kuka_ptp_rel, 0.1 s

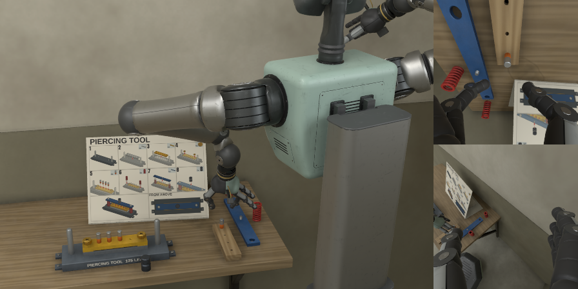R joints 56 131 -24 138 -34 31 -157, 412 -348 631, 71 34 -62, 51 -85 13, 126, tips 0 -75 145, 23 74 147, 0 74 147, -23 74 147. L joints 72 34 -110 119 -58 -44 54, 424 94 112, 32 -11 -94, 35 94 1, 48, tips 0 34 145, 23 -102 129, 0 -32 147, -23 -103 129. Torso joints 905. Base. Camera -1102 933 1106, 81 -43 -41, -47 -88 1

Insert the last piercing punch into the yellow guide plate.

R: PTP_REL {A1 0.04, A2 -0.01, A3 -0.16, A4 -0.07, A5 0.01, A6 0.02, A7 -0.13}
L: PTP_REL {A1 -0.19, A2 -0.10, A3 -0.11, A4 -0.06, A5 0.16, A6 -0.21, A7 -0.05}
L: GRIP(48.3)
